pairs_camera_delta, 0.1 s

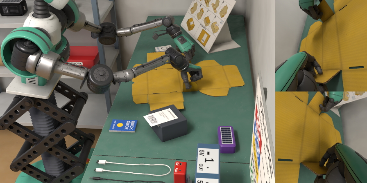R 247 -20 1800, 29 89 34, 51 -45 74, 3, tips 17 29 107, 19 52 107, 6 43 74, -10 40 65, -21 39 59. L 246 -154 2020, 27 72 65, -51 -46 72, 1, tips 17 -32 107, 19 -54 107, 6 -44 71, -10 -41 64, -21 -39 57. Base. Camera 982, -8 -85 -53

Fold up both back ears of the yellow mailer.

R: position x=+0 y=+1 z=-1 rotation rx=+0.0 ry=+0.2 rz=+0.2 grip=-3 thumb thumb_x=+1 thumb_y=+6 thumb_z=-3 index index_x=+1 index_y=-5 index_z=-4 middle middle_x=+0 middle_y=+0 middle_z=-3 ring ring_x=+0 ring_y=+0 ring_z=-3 little little_x=+0 little_y=+0 little_z=-2 | L: position x=+1 y=+0 z=-1 rotation rx=+0.3 ry=+0.0 rz=+0.3 grip=-1 thumb thumb_x=+1 thumb_y=-9 thumb_z=-4 index index_x=+2 index_y=+9 index_z=-4 middle middle_x=+0 middle_y=+0 middle_z=-3 ring ring_x=+0 ring_y=+0 ring_z=-2 little little_x=+1 little_y=-1 little_z=-2
